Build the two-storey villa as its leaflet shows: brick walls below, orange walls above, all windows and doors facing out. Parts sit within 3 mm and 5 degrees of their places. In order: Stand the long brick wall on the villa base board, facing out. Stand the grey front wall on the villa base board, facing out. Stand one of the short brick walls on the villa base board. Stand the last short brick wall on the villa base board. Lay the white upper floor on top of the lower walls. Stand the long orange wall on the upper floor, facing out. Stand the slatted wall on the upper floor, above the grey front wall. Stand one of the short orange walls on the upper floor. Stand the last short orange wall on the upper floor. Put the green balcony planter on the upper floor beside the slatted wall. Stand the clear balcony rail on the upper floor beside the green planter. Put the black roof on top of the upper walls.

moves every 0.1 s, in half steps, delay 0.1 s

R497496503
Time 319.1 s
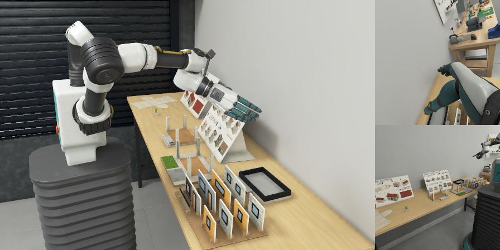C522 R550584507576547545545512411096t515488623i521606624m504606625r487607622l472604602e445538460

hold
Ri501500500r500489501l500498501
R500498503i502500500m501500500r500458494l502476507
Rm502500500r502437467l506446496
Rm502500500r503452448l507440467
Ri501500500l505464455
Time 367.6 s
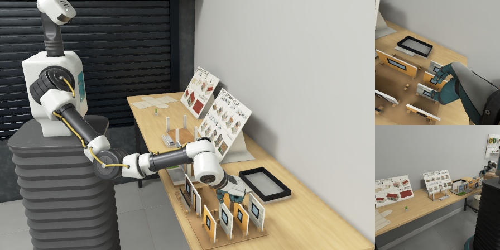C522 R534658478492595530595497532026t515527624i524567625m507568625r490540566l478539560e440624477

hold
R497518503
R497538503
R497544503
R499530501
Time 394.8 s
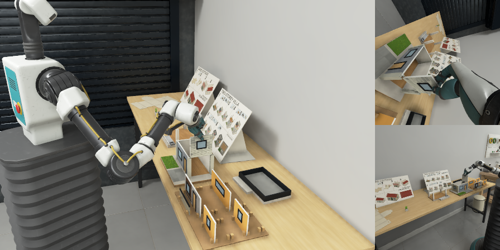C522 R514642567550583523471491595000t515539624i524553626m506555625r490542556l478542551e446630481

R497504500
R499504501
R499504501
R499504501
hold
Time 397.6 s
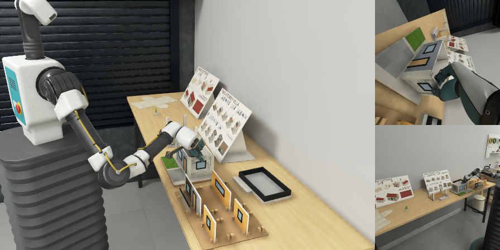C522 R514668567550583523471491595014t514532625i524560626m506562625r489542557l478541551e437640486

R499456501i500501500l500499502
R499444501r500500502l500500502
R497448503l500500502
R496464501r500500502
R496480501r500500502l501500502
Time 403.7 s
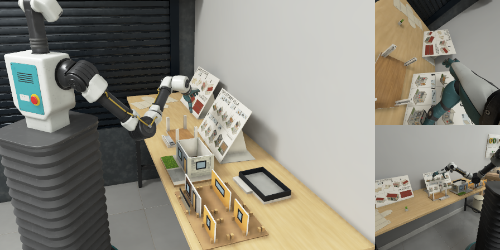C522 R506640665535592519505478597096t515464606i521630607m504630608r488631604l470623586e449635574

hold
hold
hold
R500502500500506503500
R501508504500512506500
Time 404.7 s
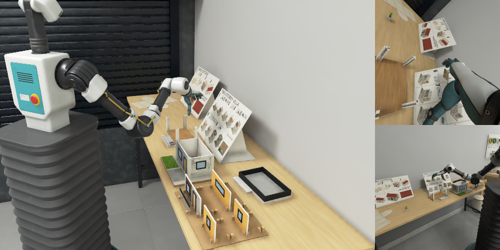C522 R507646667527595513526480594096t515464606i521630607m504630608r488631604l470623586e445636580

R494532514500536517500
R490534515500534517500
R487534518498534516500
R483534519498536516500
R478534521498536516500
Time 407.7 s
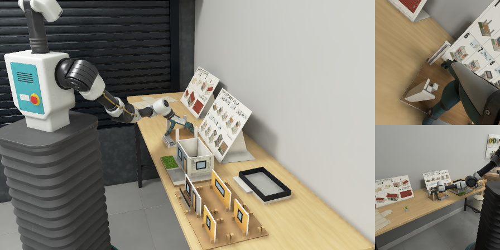C522 R487693687501600501594498533096t515468611i521624612m504626613r488626609l472616593e420630611

Rt500504502i500494504m500494504r500495504l500495504
R497500497t500504503i500494504m500495504r500495504l500496503
Ri500499500m500495503r500495504l500495503
R496502498t500497499m500497502r500494504l500496503
Rt500502501i500496502m500499500r500494503l500502499
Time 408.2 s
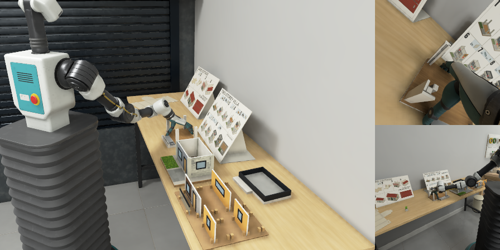C522 R487693687502600501594498533096t515471613i521618617m504618619r488618615l472608600e420630611

Rt500508504i500493504m500498500r500497501
Rt500512506i500492504m500496501r500496501
Rm500496501
Rt498508503i500492503
Rt498505502i500490504m500494501
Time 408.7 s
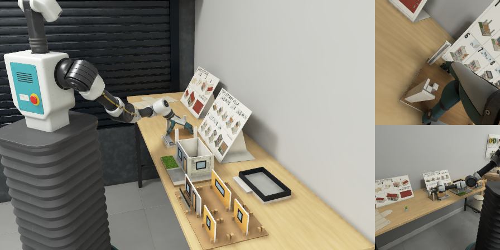C522 R486693687501600501594498534096t517474616i521618617m504618619r487617616l472610599e420630612

Rt497504501
R499490499
R500474500
R500444503t496503501r501493503
R497412506500498497500t495502500
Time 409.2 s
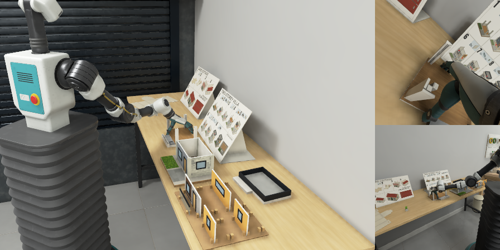C522 R487690687501600501594499534096t518476616i521619616m504618618r487618616l472610599e420630611

R490392507501494499500
R486388508500490500500
R483390511500484500500t495502500m501493502r501492503
R480392517499480499500
R480406517499480499500
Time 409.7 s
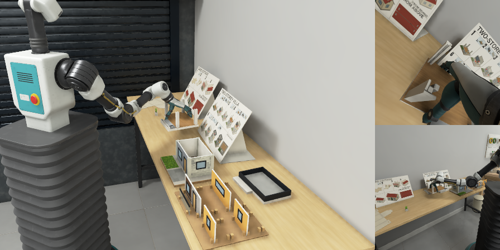C522 R485665690502600502591498541096t516475615i521618617m504618618r488617616l472610599e419631611

R481428512500484500500
R487458504500490500500
R493480501
R497492500t497502500i500490504m500493502r501491503
hold
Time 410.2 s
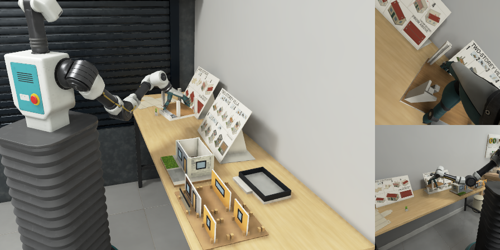C522 R482653692502600502586497550096t515474615i521618617m505618618r488617616l472610599e418628614

hold
hold
B496498498
B489494493
B479489488
R499492490500500500500 B471484484
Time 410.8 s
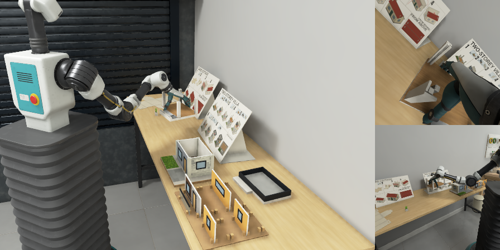C522 R483653689502600501587497549096t516474614i521617617m504617619r488616616l472610599e419628612

B464481480
B458478476
Rt498502501r500492503 B455476474
B451474472
B450474472
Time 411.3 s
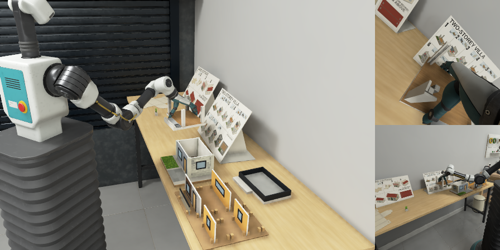C522 R493653654502600501591498542096t516474614i521617617m504617619r488616616l472610599e423628586

B450474472
B453475473
B457477475
B463481479
B469484482
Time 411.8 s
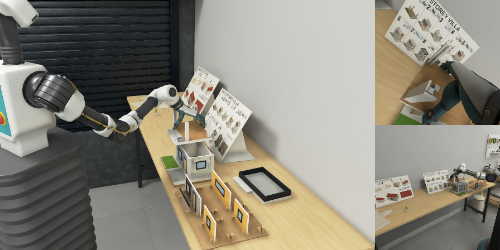C522 R502652613502600501594497533096t517473615i521617617m504617619r487616617l472610599e425628552

B477487486
B485492491
Rt496503502r501492503
hold
hold
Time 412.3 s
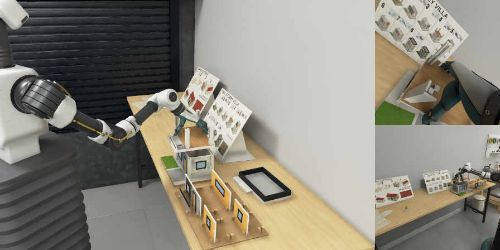C522 R503652598502600501595497530096t517473615i521617617m504617619r488616617l472610599e424628537

hold
hold
hold
hold
R496496498
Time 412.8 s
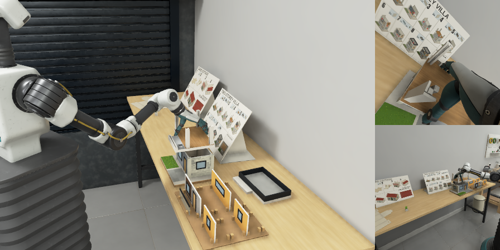C522 R504653599502600501595498530096t516474616i521617617m504617619r488616617l472610599e424628537

hold
hold
R499510501
R501526501497498500500
R503536500494496500500
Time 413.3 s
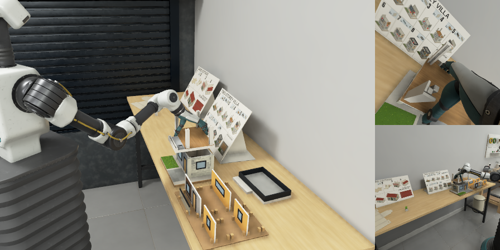C522 R504654599502600501595498530096t516474616i521617617m504617619r488616617l472610599e424628537

R504532502494496500500
R501518501
hold
hold
hold
hold
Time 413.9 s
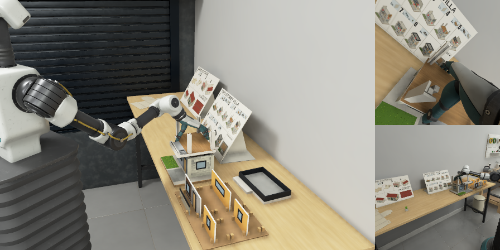C522 R505660600502600498595499532096t516474616i521617617m504617619r488616617l472610599e425628537

R497500500
R497504500
R496508498
R496508498
R496508498t496503501i501491504
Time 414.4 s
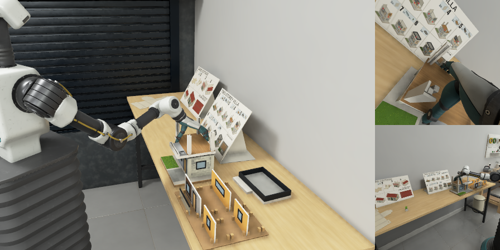C522 R504662599502600498595499532096t516474616i521617617m504617619r488616617l472610599e425628536

R497504500
R497504500
hold
R497500500
R499500499
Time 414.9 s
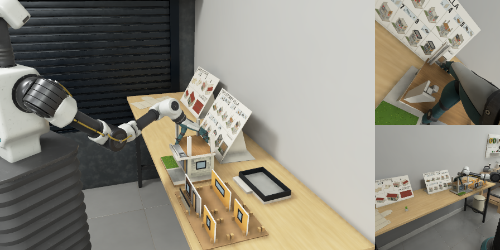C522 R504664600502600498595499532096t516474616i522617617m504617619r488616617l472610599e424629536

hold
R499498499
R496498501
R496498501
R494498500
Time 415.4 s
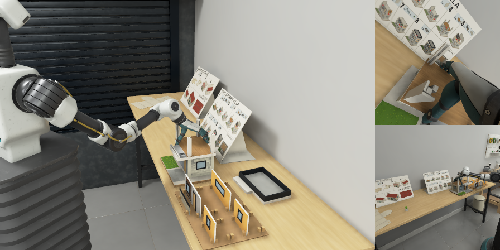C522 R505665600502600498595499532096t516474616i522617617m504617619r488616617l472610599e424629536

R496500498
R496504498
R497504500
hold
R497496500
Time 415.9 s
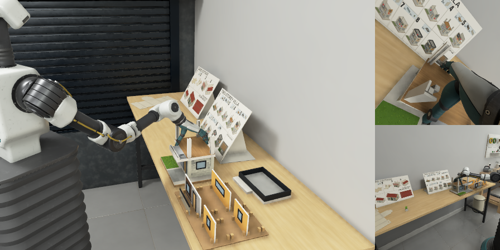C522 R504666600502600498595499532096t516473616i522617617m504617619r488616617l472610599e424629536

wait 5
Rt499503501i500493503m500495502r501493502
R497498500500500500500t499501500i500497501m500498500r500498501
Rt500499499i500501499m500501499r500501499l500501499
R497496500t499497498i500503498m500503498r500503498l500503498
Rt498496497i500504496m500504496r500504497l500504496
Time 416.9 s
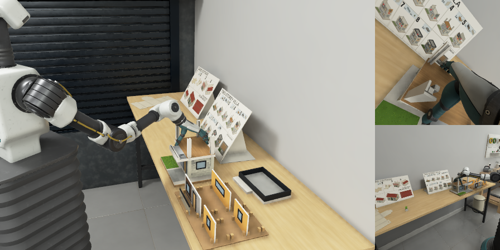C522 R504666599502600498595499532096t517472615i521619616m504618618r488618616l472609599e424629536

Rt498491490i500510491m500511490r500515487l498516484
Rt500493492i500510492m500510491r500512489l498513487
Rt500496496i500506495m500507495r500507493
Rt500499500r500501499l499503496
hold
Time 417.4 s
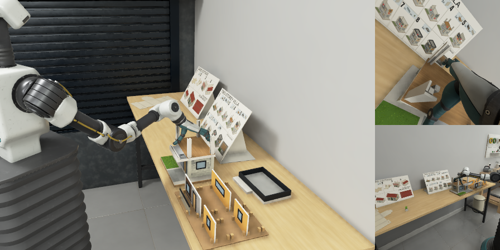C522 R504666600502600498595499532096t515463606i521630607m504630608r488631604l470624585e424629536

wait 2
R497494500
R497484500
R497468500
R500444500
R500424500
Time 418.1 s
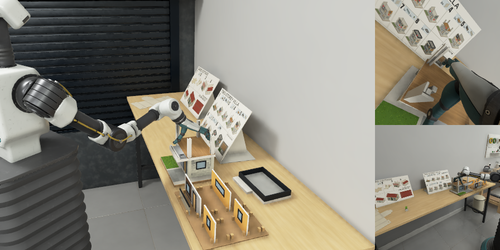C522 R504664600502600498595499532096t515463607i521630607m504630608r488631604l469625583e424628536

R499412499
R496412498
R496428498
R496450498
R496474498
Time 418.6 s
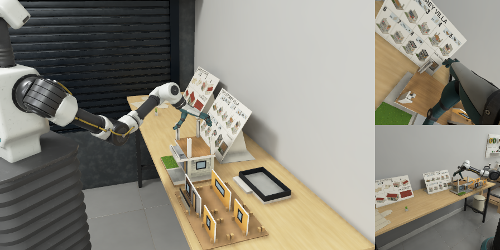C522 R505645600502600498595499532096t515463607i521630607m504630608r488631604l469625583e427624540

hold
hold
hold
Rt500502502i500498503m500499501r500499501
Rt500508507i501492508m500494505r499484506l500494507
Rt503516513i502485513m501488511r500437505l503463522
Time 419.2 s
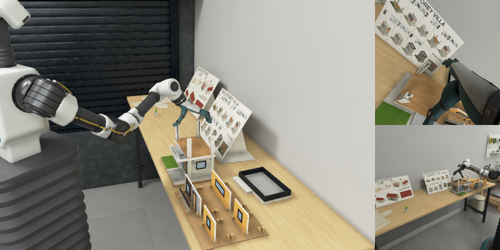C522 R504642599502600498595499532096t515464608i521629609m504630609r488630605l469625583e427623540

Rt501519513i502481513m502486512r502417476l508427509
Rt502516508i501487508m502484510r503436456l509425473
Rt498510504i500490505m501487507r502474464l505457456
Ri500495502r501495485l502489469
Rm500497501l501499492
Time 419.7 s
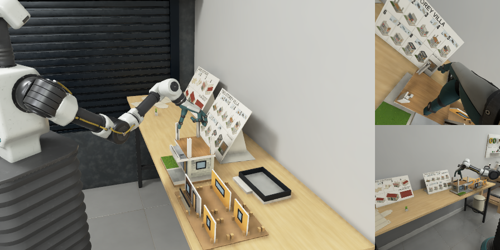C522 R504642599502600498595499532096t516487623i523607624m506608625r490540572l478539566e427623540

R499494499t500505501i500493501m500494500r500500495l501500497
R506492489t500512501i500485501m500488500r500500496
R519490476500502497500t500513501i500486501m500488500
R538484456502504496500t500512500i500488500m500488500
R554478438502506493500t500511500i500488500m500488500
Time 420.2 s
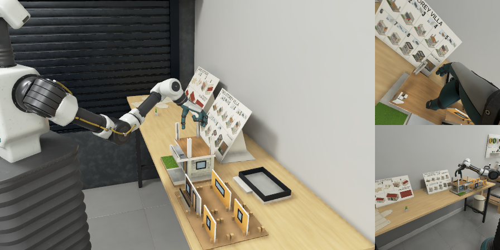C522 R507641597503600498595498531077t515501625i523591626m506594625r490540567l479539560e428623539

R562472426500506492500t500512500i500489500m500488500
R561472425499506490500t500512500i500488500m500488500
R558470422499506490500t500511500i500488500m500488500
R553474419499506490500t500509500i500490500m500488500
R547490416495504491500t500509500m500495500
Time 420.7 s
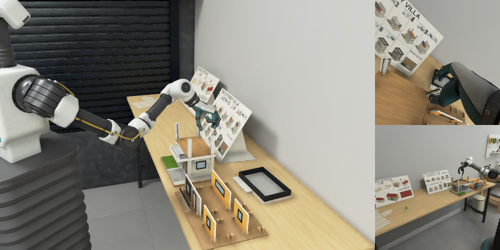C522 R523635578510599497596491526039t515519625i523571626m506575625r490540567l479539560e438625529

R542506413493502493500t500503500m500495500
R532528414490502496500t500504500
R522544416487500498500t500503499i500498499m500497499r500500499l500500499
R513556418486498500500t500502500i500499500m500499500
R510556421486498500500
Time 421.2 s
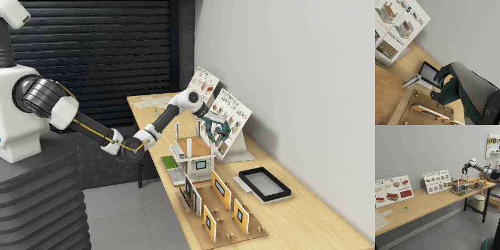C522 R533641556514598489596489526026t515526624i523567625m506568625r490540566l479539559e445629512

R505558421486498503500i500501500
R503556419484496504500l500500501
R502554418483494502500
R499550421484494501500
R496540435487496501500
